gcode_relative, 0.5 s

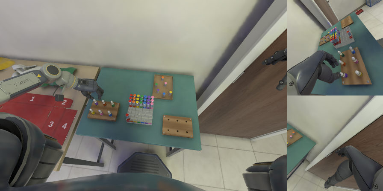R 452 -420 1211, 0 0 -100, 100 0 0, 96, tips 15 -12 123, 21 106 124, 4 106 125, -13 107 122, -28 104 102. L 411 311 964, 0 0 -100, -34 94 0, 20, tips 15 -29 125, 24 -65 125, 6 -65 125, -10 -40 66, -21 -39 59. Base. Head 7 59. Camera 100 8 1555, 51 6 -86, 12 -99 0

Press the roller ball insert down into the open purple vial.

T1 G91 G1 X-0.7 Y-0.5 Z0.1
T2 G91 G1 X0.2 Y-2.1 Z-17.5 A0.0 B0.0 C0.0 S20.6
